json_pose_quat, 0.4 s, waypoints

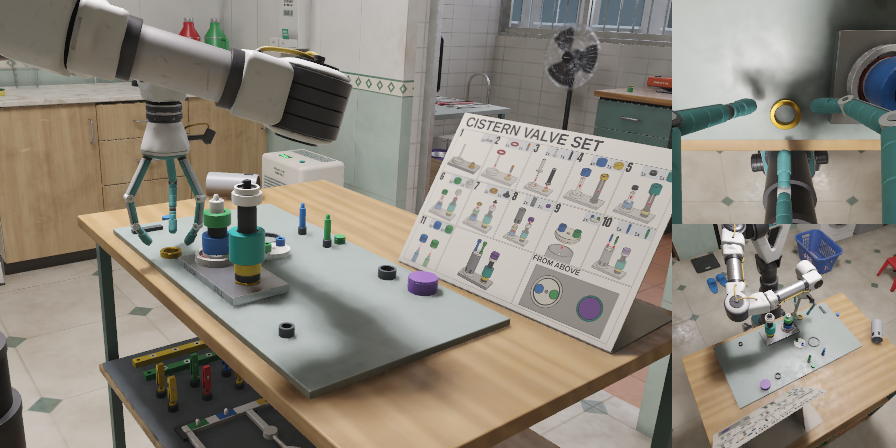R 355 -31 850, -1 0 -100, -61 -79 1, 64, tips 0 -39 200, 33 19 200, -33 20 200. Base. Camera -204 -1025 1240, 66 68 -31, 72 -69 3
{"arm": {"position": [0.355, -0.031, 0.850], "rotation": [0.002, 0.947, -0.322, -0.002], "gripper": 0.064, "thumb": [0.000, -0.039, 0.200], "index": [0.033, 0.019, 0.200], "middle": [-0.033, 0.020, 0.200]}, "base": [0.000, 0.000, 0.000]}

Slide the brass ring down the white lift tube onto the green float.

{"arm": {"position": [0.355, -0.031, 0.843], "rotation": [0.001, 0.947, -0.322, -0.001], "gripper": 0.054, "thumb": [0.000, -0.034, 0.200], "index": [0.028, 0.016, 0.200], "middle": [-0.028, 0.017, 0.200]}}
